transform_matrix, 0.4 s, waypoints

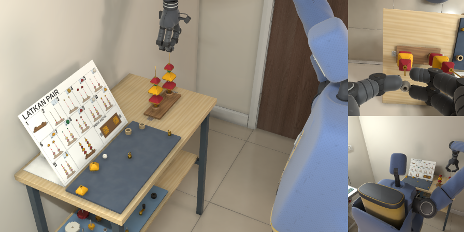R 783 -334 1020, 1 1 -100, 0 100 1, 10, tips 0 -17 159, 15 14 160, -15 15 160. Base. Camera -3 1176 1945, 36 -71 -60, -89 -46 1
matrix: -1.000 -0.003 0.005 0.783 -0.003 1.000 0.011 -0.334 -0.005 0.011 -1.000 1.020; gripper: 0.010; thumb: 0.000 -0.017 0.159; index: 0.015 0.014 0.160; middle: -0.015 0.015 0.160
base: 0.000 0.000 0.000

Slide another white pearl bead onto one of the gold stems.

matrix: -1.000 -0.003 0.005 0.780 -0.003 1.000 0.007 -0.334 -0.005 0.007 -1.000 0.996; gripper: 0.007; thumb: 0.000 -0.016 0.157; middle: -0.015 0.013 0.159
